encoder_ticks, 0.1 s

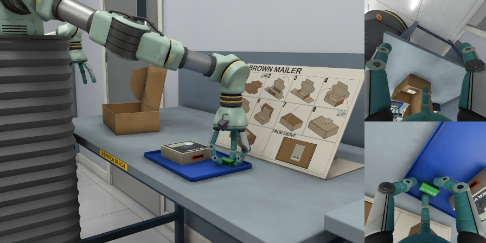R joints 44 59 -51 49 100 -87 -86, 447 -618 820, 0 0 -100, -9 100 0, 41, tips 0 -29 146, 24 14 147, -24 14 147. L joints 22 63 -19 118 116 -122 -46, 387 379 959, 6 -13 -99, 55 83 -8, 142, tips 0 82 147, 71 -41 147, -72 -41 146. Torso joints 456. Base. Camera -212 -1356 1125, 55 81 -20, 83 -56 0
2544,2720,1467,2606,3191,1053,1075,41,0,-29,146,24,14,147,-24,14,147,2296,2767,1833,3386,3369,658,1523,142,0,82,147,71,-41,147,-72,-41,146,456,0,0,2048

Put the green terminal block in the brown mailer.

2544,2720,1467,2606,3191,1053,1075,34,0,-24,146,19,11,147,-19,11,147,2296,2767,1833,3386,3369,658,1523,142,0,82,146,71,-41,147,-71,-41,147,456,0,0,2048
